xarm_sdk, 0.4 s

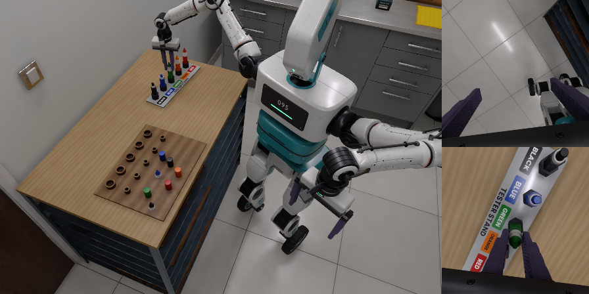R 138 -732 102, -1 1 -100, 63 -77 -1, 24. L 388 327 308, 0 0 -100, 0 -100 0, 128. Base. Camera 865 448 1129, -43 -46 -78, -74 67 1
right.set_servo_cartesian([137.5, -731.9, 102.1, -179.2, -0.1, 39.2])
right.set_gripper_position(162)
left.set_servo_cartesian([387.9, 326.8, 308.2, -180.0, 0.0, 0.0])
left.set_gripper_position(850)
base.move(0.0, 0.0, 0.0)

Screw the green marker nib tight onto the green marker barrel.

right.set_servo_cartesian([137.6, -732.0, 101.9, -179.5, 0.1, -11.9])
right.set_gripper_position(127)
left.set_servo_cartesian([387.8, 326.7, 308.2, -180.0, 0.0, 0.0])
